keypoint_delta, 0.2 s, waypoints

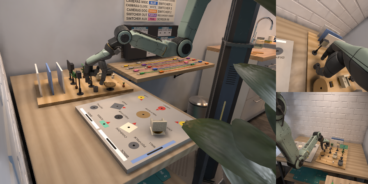R -196 325 859, -4 100 0, -100 -4 0, 22, tips 19 28 149, 20 85 150, 8 53 90, -13 49 80. Base. Camera 397, 2 40 92, 100 -5 0

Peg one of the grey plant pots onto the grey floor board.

R502518501495500500504500500t500504499i500497499m500500500r500500500 B500500500
